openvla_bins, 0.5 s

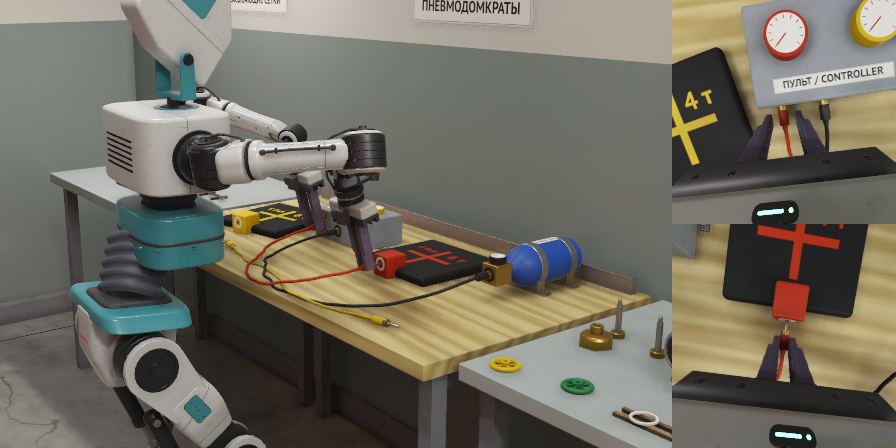R 71 94 2282, 21 90 39, 58 20 -79, 16. L -60 1 2643, 21 90 38, 58 20 -79, 41. Base. Camera 708, 0 -97 -25

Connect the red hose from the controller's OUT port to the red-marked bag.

128 128 128 128 128 128 0 128 113 118 123 129 125 88 128 128 128
